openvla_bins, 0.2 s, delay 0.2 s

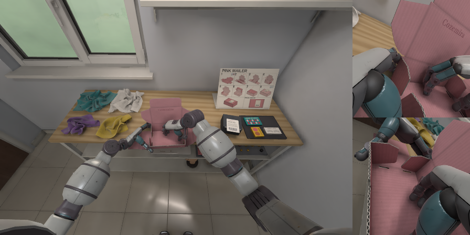R -23 121 856, 0 65 76, -88 -36 31, 74, tips 21 11 153, 30 107 154, 6 103 154. L -144 132 837, 88 30 37, 1 76 -65, 119, tips 19 29 143, 30 -154 134, 6 -144 145. Base. Head 1 50. Camera 1514, 0 -64 -76

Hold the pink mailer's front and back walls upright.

128 128 128 128 128 128 165 128 128 128 128 127 128 129 129 129 128 126 128 128 126 125 255 127 125 129 128 130 130 128 131 129 128 128 128 128 128
